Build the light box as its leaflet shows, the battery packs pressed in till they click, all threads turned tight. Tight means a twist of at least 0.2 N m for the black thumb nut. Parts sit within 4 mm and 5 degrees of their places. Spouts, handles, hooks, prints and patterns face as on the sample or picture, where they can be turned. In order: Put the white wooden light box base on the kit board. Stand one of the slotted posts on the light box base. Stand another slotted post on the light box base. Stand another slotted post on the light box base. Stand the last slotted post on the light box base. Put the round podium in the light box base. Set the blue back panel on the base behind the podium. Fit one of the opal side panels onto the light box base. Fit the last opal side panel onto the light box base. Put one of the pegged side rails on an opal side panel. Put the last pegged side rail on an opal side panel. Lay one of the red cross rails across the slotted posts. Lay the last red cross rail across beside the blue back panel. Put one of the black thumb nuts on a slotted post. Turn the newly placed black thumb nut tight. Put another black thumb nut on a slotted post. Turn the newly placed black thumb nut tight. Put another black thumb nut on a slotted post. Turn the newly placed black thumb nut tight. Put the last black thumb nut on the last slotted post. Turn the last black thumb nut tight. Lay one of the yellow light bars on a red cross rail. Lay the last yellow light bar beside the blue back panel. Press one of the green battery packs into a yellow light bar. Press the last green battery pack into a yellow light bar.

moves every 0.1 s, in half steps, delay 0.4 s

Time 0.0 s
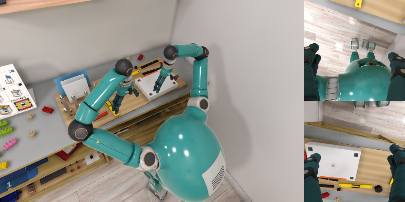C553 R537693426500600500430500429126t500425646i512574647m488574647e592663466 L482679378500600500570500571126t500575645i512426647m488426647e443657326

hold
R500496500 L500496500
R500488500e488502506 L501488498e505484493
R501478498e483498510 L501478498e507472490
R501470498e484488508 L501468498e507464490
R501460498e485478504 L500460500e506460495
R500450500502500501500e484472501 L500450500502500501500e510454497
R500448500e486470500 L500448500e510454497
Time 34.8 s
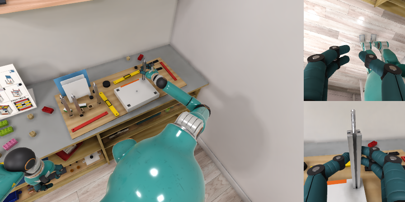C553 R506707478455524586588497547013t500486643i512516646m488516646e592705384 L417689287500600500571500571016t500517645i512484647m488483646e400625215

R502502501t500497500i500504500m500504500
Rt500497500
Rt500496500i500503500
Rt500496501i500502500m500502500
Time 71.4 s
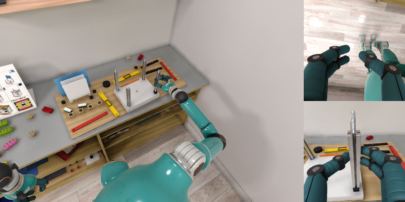C553 R529700444449524583585497553013t500485644i512516646m488516645e601703336 L406689276500600500581500558016t500517645i512484647m488483646e377625207

R500510500
R500512500
R500512500
R500510500
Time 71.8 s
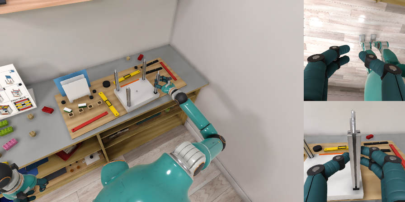C553 R529703445449524583585497553013t500485644i512516646m488516645e600704335 L406689276500600500581500558016t500517645i512484647m488483646e377625207

R500510500
R500508500
hold
hold
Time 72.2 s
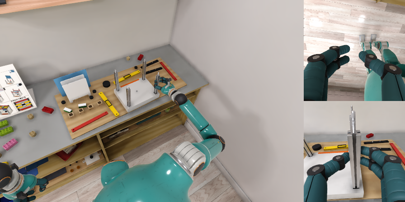C553 R529705445449524583585497553013t500485644i512516646m488516645e600705335 L406689276500600500581500558016t500517645i512484647m488483646e377625207

R500502498t500517492i500484493m500485494
Rt500502500i500498500m500498500
Rt500499500i500501500m500501500
Rt500498500i500503500m500503500
Rt500497499i500503499m500503499
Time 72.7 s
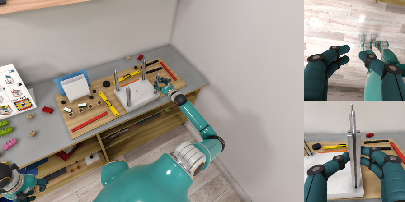C553 R529707444449524583585497553013t500485644i512516646m488516645e600705334 L406689276500600500581500558016t500517645i512484647m488483646e377625207

Rt500495500i500505500m500505500
Rt500494501
Ri500504501
R504498493t500497501m500502501
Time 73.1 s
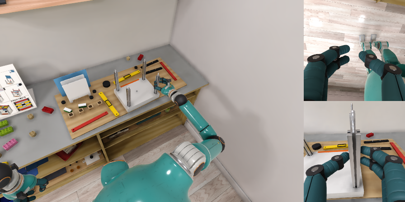C553 R529707444449524583585497553019t500483644i512518646m488518646e600706334 L406689276500600500581500558016t500517645i512484647m488483646e377625207

R514494479
R524486461t500499500
R529474441t500499500
R516462426493500496500e536482455
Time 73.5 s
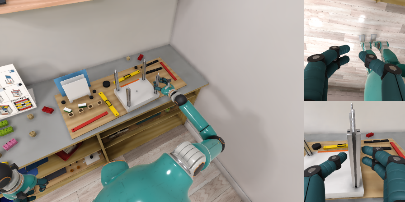C553 R529707444449524583585497553028t500477645i512523646m488522646e600706334 L406689276500600500581500558016t500517645i512484647m488483646e377625207

R484448414479500486500e532466489
R458438405468498478500e525444531
R445446398462498472500e517426564
R442452393460498471500e507404586
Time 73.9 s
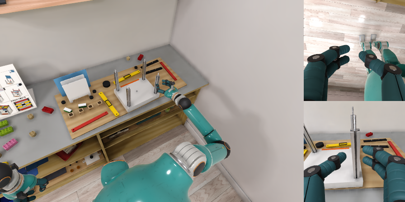C553 R534703434449525583585497553030t500476645i512523647m488523647e604705327 L406689276500600500581500558016t500517645i512484647m488483646e377625207

R443458391458498471500
R441464390456496470500
R441468390454496470500e455346608
R450476403458496471500e448336584
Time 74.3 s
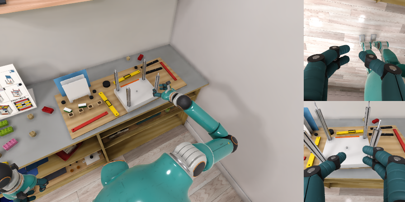C553 R525692413455550574584496554031t500476645i512523647m488523647e610694331 L405689276500600500581500558016t500517645i512484647m488483646e377625207

R467484432470498478500e462366546
R480492458481500487500
R483494469483498492500
R484494471485498492500
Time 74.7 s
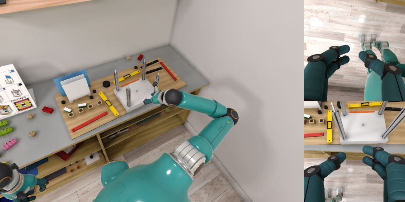C553 R515686392465575556582496557031t500475645i512523647m488523647e605668353 L406689276500600500581500558016t500517645i512484647m488483646e377625207

R484494471485498492500
R486494472487500493500e469342449
R484494471485500492500e456352444
R473496450477498486500e424372456
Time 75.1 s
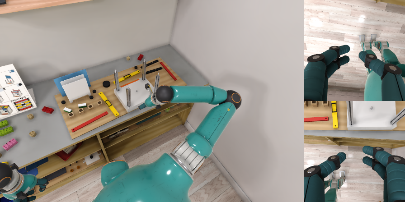C553 R509684380475588541581496558031t500475645i512523647m488523647e598644359 L406689276500600500581500558016t500517645i512484647m488483646e377625207

R461500433466498479500e398394473
R456506427463498476500e393426492
R461516435464496479500e409470517
R475522453471496485500e437500528
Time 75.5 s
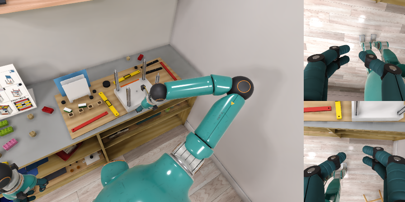C553 R506683373481593531581497559031t500475645i512523647m488523647e591614350 L406689276500600500581500558016t500517645i512484647m488483646e377624207

R488526474482498491500e463508524
R496520491491500496500e483512518
Re496506507
R500504498
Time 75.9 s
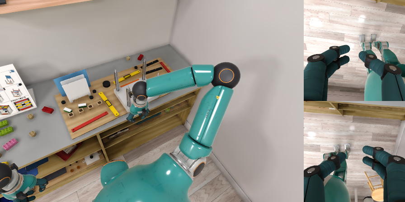C553 R497685357497600506579499561031t500475645i512523647m488523647e570598348 L405689276500600500581500558016t500517645i512484647m488483646e377625207

hold
hold
hold
hold
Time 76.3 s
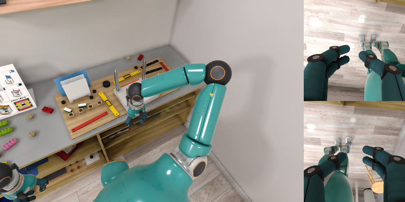C553 R496689355500600500579500561031t500475645i512523647m488523647e564599352 L406689276500600500581500558016t500517645i512484647m488483646e377625207

R501498502
hold
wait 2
B501499499
B506495494
